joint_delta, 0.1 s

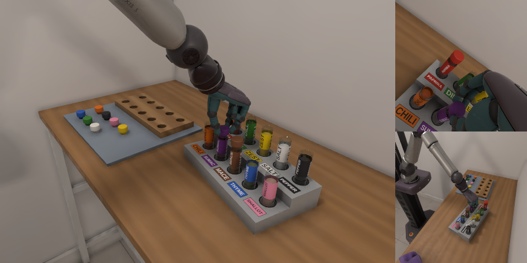R joints -7 35 -13 101 32 9 -25, 620 -22 116, 1 0 -100, 99 -11 1, 18, tips 15 27 124, 25 61 126, 6 60 125, -10 43 56, -22 42 51. Torso joints 685. Base. Camera 184 -438 435, 57 67 -48, 77 -64 2

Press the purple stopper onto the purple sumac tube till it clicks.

R490495489501496509506504t500497500i500503500m500503500r500500500l500500500 B500500500
